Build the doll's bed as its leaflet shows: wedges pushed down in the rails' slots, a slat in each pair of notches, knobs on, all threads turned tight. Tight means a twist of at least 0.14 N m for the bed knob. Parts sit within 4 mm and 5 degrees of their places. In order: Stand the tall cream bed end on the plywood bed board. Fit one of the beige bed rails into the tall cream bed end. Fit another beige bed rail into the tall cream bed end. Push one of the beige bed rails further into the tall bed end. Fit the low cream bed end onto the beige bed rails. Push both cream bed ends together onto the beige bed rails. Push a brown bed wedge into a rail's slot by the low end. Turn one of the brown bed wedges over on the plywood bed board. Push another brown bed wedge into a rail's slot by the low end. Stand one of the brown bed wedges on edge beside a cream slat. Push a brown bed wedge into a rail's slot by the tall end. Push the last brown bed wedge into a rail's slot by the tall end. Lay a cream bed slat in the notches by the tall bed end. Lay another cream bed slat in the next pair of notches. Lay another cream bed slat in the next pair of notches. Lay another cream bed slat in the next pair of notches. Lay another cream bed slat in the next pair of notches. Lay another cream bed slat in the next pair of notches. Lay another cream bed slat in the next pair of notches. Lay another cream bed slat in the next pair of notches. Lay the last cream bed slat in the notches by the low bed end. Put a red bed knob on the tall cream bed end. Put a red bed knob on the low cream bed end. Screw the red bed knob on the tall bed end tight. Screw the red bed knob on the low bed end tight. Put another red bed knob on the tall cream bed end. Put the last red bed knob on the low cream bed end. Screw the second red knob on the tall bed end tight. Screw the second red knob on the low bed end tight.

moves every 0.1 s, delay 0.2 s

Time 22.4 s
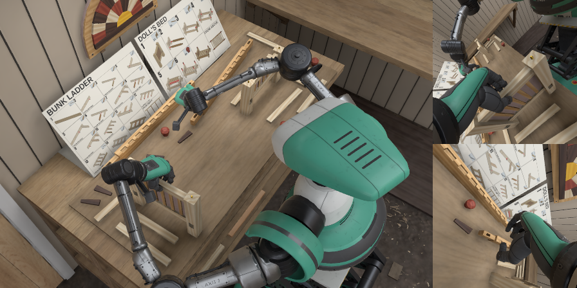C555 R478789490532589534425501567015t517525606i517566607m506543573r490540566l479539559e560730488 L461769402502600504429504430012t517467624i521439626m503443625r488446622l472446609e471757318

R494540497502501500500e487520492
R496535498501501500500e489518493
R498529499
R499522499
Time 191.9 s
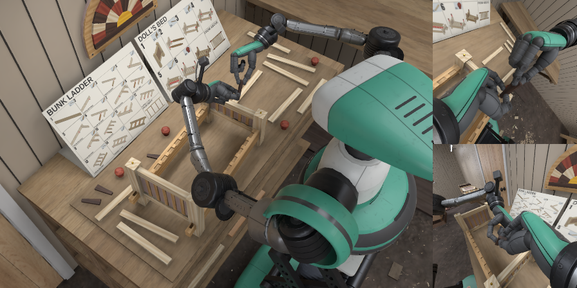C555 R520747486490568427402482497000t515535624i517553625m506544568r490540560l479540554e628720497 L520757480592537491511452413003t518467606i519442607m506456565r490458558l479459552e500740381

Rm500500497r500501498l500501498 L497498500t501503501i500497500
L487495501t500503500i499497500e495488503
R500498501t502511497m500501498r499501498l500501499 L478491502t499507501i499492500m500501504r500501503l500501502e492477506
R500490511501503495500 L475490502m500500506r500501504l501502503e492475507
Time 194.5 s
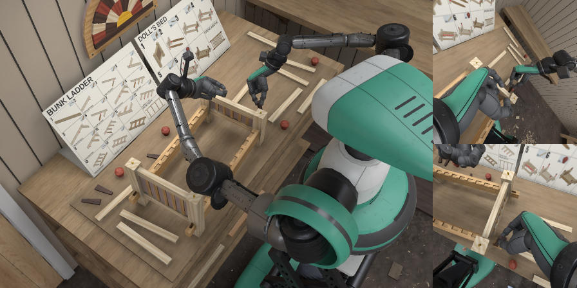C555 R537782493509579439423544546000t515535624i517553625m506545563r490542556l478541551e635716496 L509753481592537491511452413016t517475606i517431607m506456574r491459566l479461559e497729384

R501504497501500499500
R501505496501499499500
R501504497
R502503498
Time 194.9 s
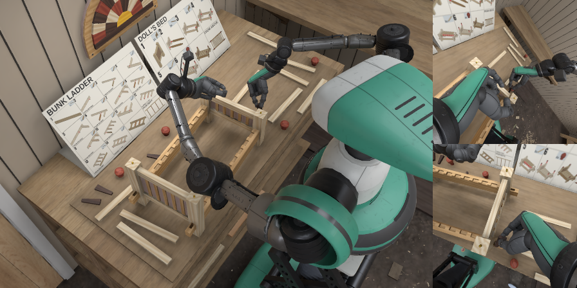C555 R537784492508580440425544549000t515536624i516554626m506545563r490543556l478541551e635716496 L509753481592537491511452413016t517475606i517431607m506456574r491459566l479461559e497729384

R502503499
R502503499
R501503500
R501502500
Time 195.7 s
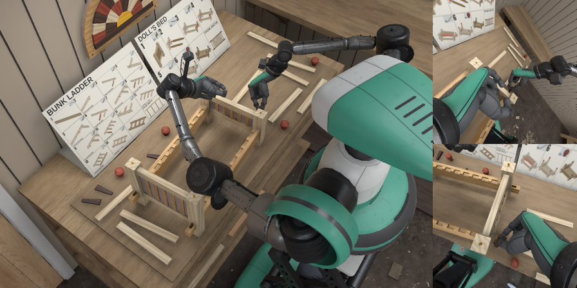C555 R538786491509580441425545549000t516536624i516554626m506545563r490543556l478541551e635717496 L509753481592537491511452413016t517475606i517431607m506456574r491459566l479461559e497729384

R501503499
R501503499
R501502499
R501502499
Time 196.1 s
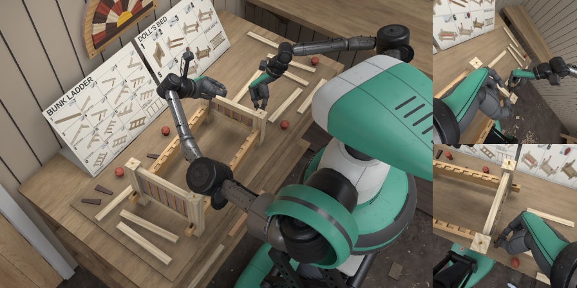C555 R539788491509580441425545549000t516536624i517554626m506545563r490543556l478541551e635717496 L509753481592537491511452413016t517475606i517431607m506456574r491459566l479461559e497729384

R501501500
hold
hold
hold
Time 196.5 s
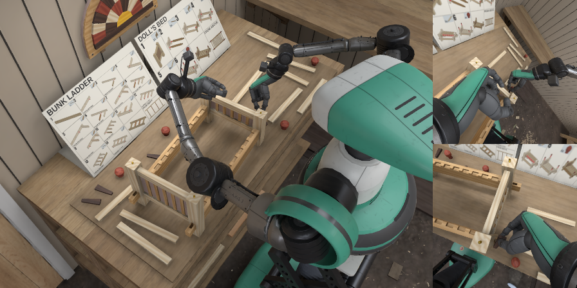C555 R539789490509580441425545549000t516536624i518554626m506545563r490543556l478541551e636717496 L509753481592537491511452413016t517475606i517431607m506456574r491459566l479461559e497729384

R498500501501501500500
R497501501
R497501501501500501500
R498501501503499502500
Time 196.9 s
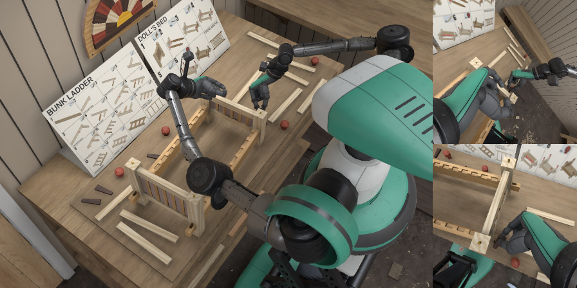C555 R539789491509580441426545550000t516536624i518554626m506545563r490543556l478541551e635717496 L509753481592537491511452413016t517475606i517431607m506456574r491459566l479461559e497729384

R500500499506499506500
R503498496508499509500
R506497495509499512500
R506498494510500513500
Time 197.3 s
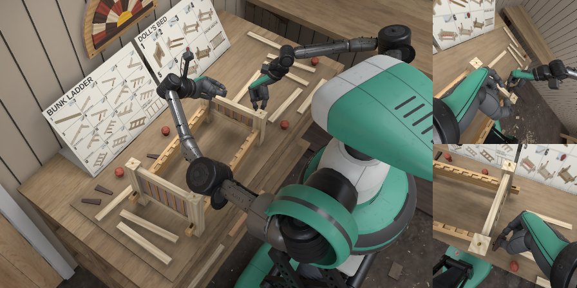C555 R538789491505584446423537551000t516536624i518554626m506545563r490543556l478541551e636717496 L509753481592537491511452413016t517475606i517431607m506456574r491459566l479461559e497729384

R507499494511500513500
R507500494510500513500
R507501493509500511500
R506502494508500509500
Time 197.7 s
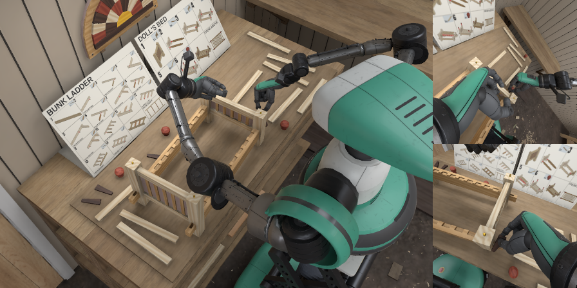C555 R541788489489591459417514555000t516536624i518554626m506545563r490543556l478541551e646713492 L509753480592537491511452413016t517475606i517431607m506456574r491459566l479461559e497729384

R503501496505499506500
R501501499
hold
hold
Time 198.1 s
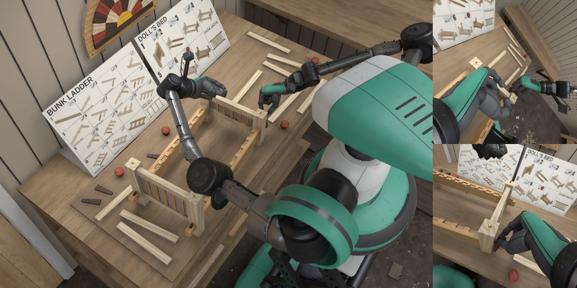C555 R542789487479592467416500555000t516536624i518554626m506545563r490543556l478541551e651710489 L509753480592537491511452413016t517475606i517431607m506456574r491459566l479461559e497729384

hold
R500499501499500500500
R500498501
R499498501499501501500
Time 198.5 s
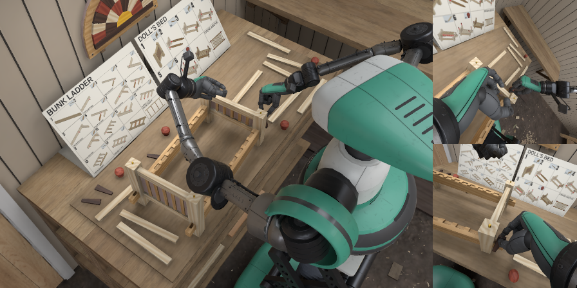C555 R542789487479592467416500555000t516536624i518554626m506545563r490543556l478541551e651710489 L509753481592537491511452413016t517475606i517431607m506456574r491459566l479461559e497729384

R499497500
R500495500
R500491500
R500490500
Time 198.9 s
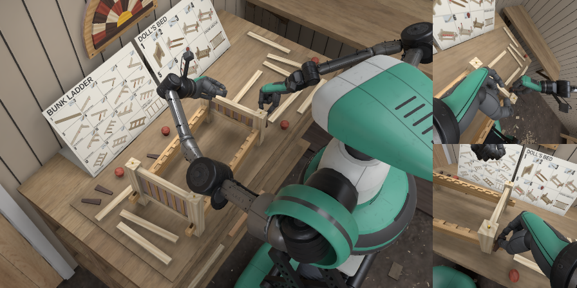C555 R542788487478591466417500555000t516536624i518554626m506545563r490543556l478541551e651709489 L509753481592537491511452413016t517475606i517431607m506456574r491459566l479461559e497729384

R500492500
R500495500
R500497500
R499499502498500498500
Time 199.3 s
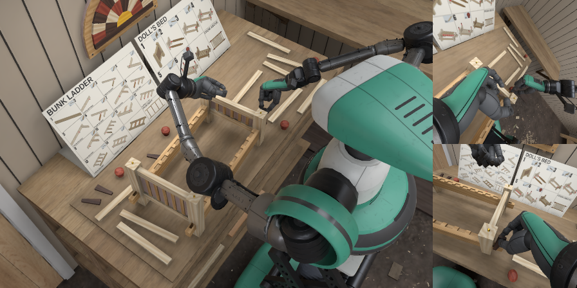C555 R542784487478591466417500555000t515536624i518554626m506545563r490543556l478541551e652708488 L509753481592537491511452413016t517475606i517431607m506456574r491459566l479461559e497729384

R497500504496500495500
R493501507491501490500
R491501510486501485500t503514495
R489500512483501482500
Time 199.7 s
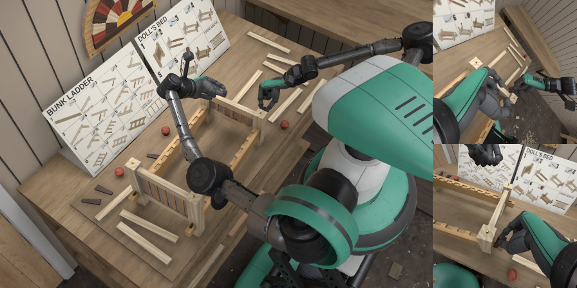C555 R542784488483591462417507555000t515536624i518553626m506545563r490543556l478541551e651709489 L509753481592537491511452413016t517475606i517431607m506456574r491459566l479461559e497729384

R490500511484501483500
R493500507488500488500
R496500504493500493500
hold
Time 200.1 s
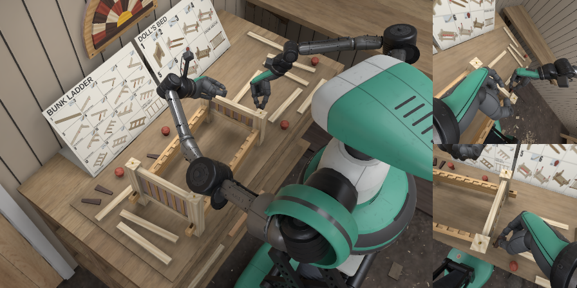C555 R538784492503582442423539551000t515536624i518553626m506545563r490543556l478541551e640715495 L509753481592537491511452413016t517475606i517431607m506456574r491459566l479461559e497729384

R500499500500500499500
hold
R500500500
hold
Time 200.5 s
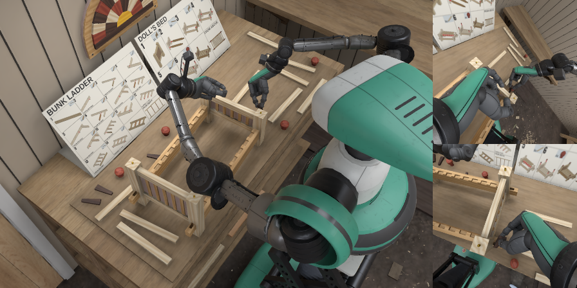C555 R538784493507579439425544549000t515536624i518553626m506545563r490543556l478541551e636717496 L509753481592537491511452413016t517475606i517431607m506456574r491459566l479461559e497729384

Rt504514495
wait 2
R500499500503501502500
R499498499508503506500
R500498498509503506500
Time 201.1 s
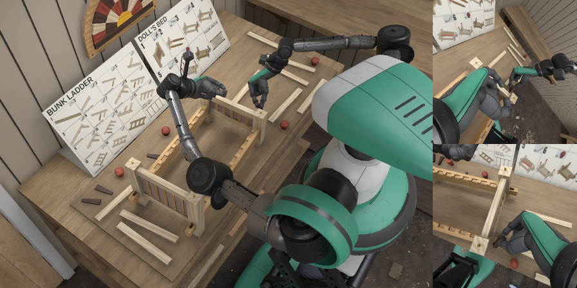C555 R538784493507579439425544549000t516536624i518553626m506545563r490543556l478541551e636717496 L509753481592537491511452413016t517475606i517431607m506456574r491459566l479461559e497729384

R501501497506501503500
R501503497503500501500
R501504497
R501504498
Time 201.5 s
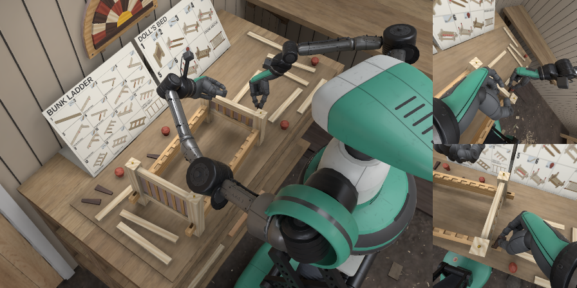C555 R537784493500585448424534556000t516536624i518553626m506545563r490543556l478541551e639715495 L509753480592537491511452413016t517475606i517431607m506456574r491459566l479461559e497729384

R501504499
R501503499
R501502499
R502502499
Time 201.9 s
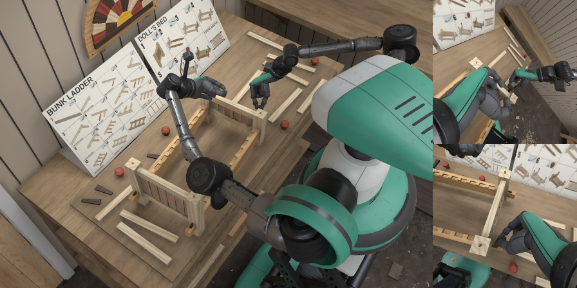C555 R538786492499586448424533556000t516536624i518553626m506545563r490543556l478541551e640716495 L509753481592537491511452413016t517475606i517431607m506456574r491459566l479461559e497729384

R500500500
hold
hold
hold
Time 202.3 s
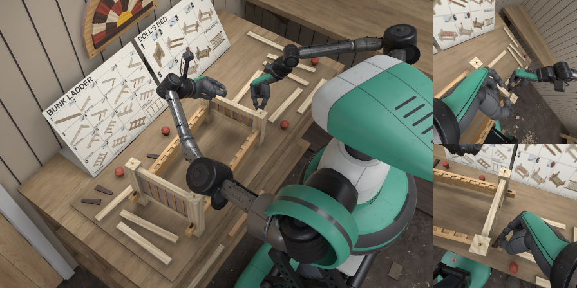C555 R538786492499586448424533556000t516536624i518553626m506545563r490543556l478541551e640716494 L509753481592537491511452413016t517475606i517431607m506456574r491459566l479461559e497729384

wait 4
R499500500
R498501501501499500500
R498501500502499501500
R501499498505499505500
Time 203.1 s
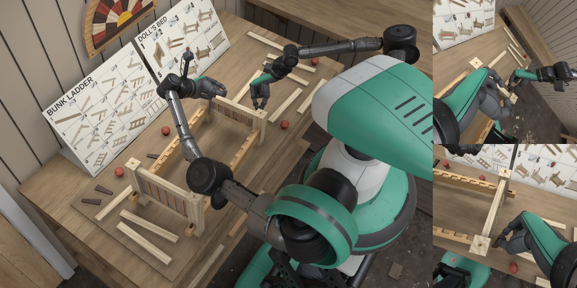C555 R538786492499586448424533556000t516536624i518553626m506545563r490543556l478541551e639716495 L509753481592537491511452413016t517475606i517431607m506456574r491459566l479461559e497729384

R504498496508500509500
R507497494510500512500
R508497493510499513500
R509498492510499513500
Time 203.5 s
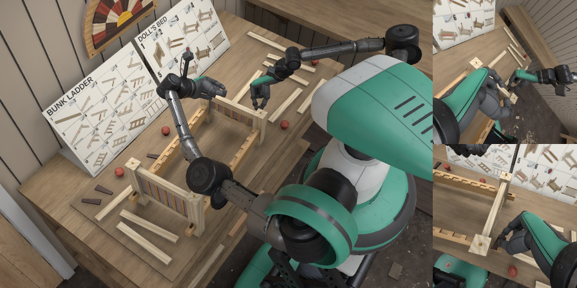C555 R538786492494589454421524557000t517536624i518553626m506545563r490543556l478541551e642714493 L509753481592537491511452413016t517475606i517431607m506456574r491459566l479461559e497729384

R509500492510499513500
R509501492509499511500
R508502492508500509500
R505501495505500505500
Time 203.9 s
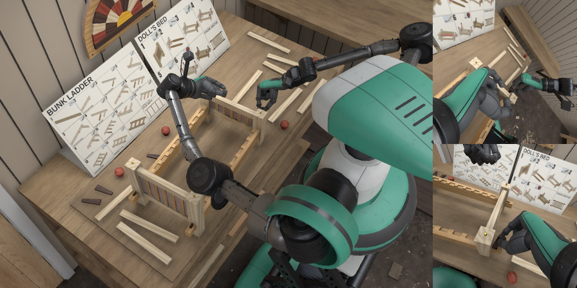C555 R541786489477592468419499558000t517536624i518553626m506545563r490543556l478541551e651709489 L509753481592537491511452413016t517475606i517431607m506456574r491459566l479461559e497729384

hold
hold
hold
hold
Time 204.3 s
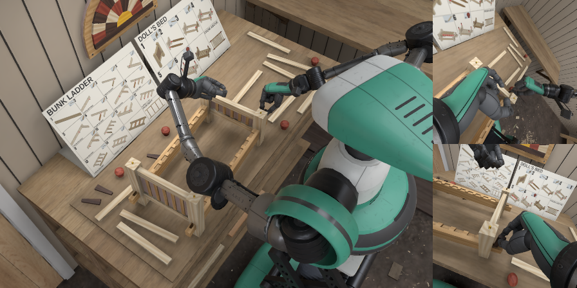C555 R543786487469592475419488557000t517536624i518553626m506545563r490543556l478541551e654707487 L509753481592537491511452413016t517475606i517431607m506456574r491459566l479461559e497729384

hold
Rt502515495i501484494
R500502499501500500500t503516494i502483493
R499504498502500499500
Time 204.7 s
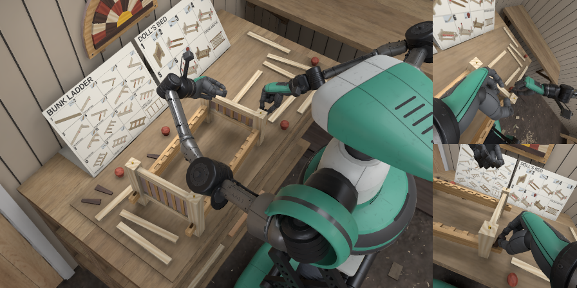C555 R543786487469592475419489557000t517536624i518553626m506545563r490543556l478541551e654707487 L509753481592537491511452413016t517475606i517431607m506456574r491459566l479461559e497729384

R499505497503500499500t503517494
R499505497503500499500i496482491
R500499500500500500500
R500497501500500500500
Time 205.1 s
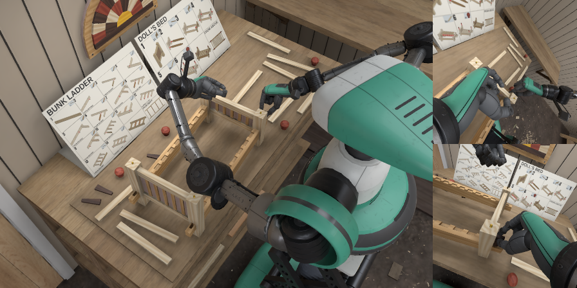C555 R542788487470593478419487557000t520535624i527552626m506545563r490543556l478541551e653708488 L509753481592537491511452413016t517475606i517431607m506456574r491459566l479461559e497729384

Rt505517494i502485494
hold
hold
hold
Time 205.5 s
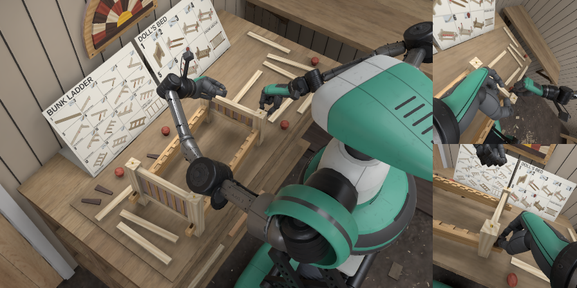C555 R542787487470593478419487557000t516535624i517553626m506545563r490543556l478541551e653708488 L509753481592537491511452413016t517475606i517431607m506456574r491459566l479461559e497729384

R500502499501500500500
R500504499t503517494i502483493
R501504499
hold
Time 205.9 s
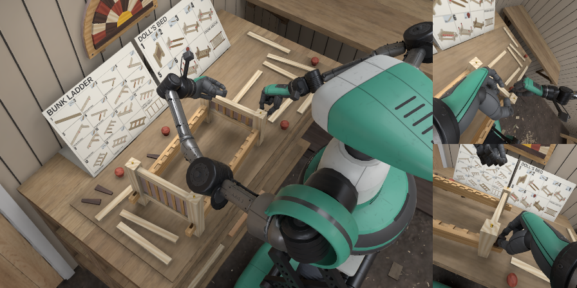C555 R542788487470593479419487557000t517536624i518553626m506545563r490543556l478541551e653708488 L509753481592537491511452413016t517475606i517431607m506456574r491459566l479461559e497729384

Ri498482492
hold
hold
R499501500501500500500t504517494i503484493
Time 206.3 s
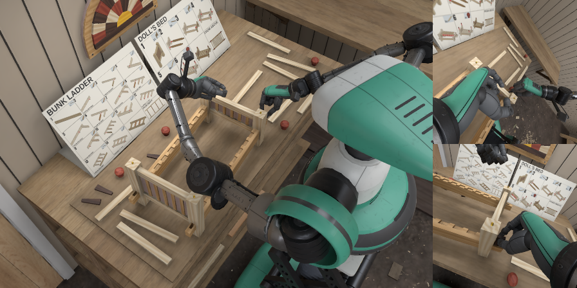C555 R543789487470593479419487557000t517536624i518553626m506545563r490543556l478541551e653709488 L509753481592537491511452413016t517475606i517431607m506456574r491459566l479461559e497729384

R499503500502500499500
R499505499502500499500
R499506499502500499500
R500506500
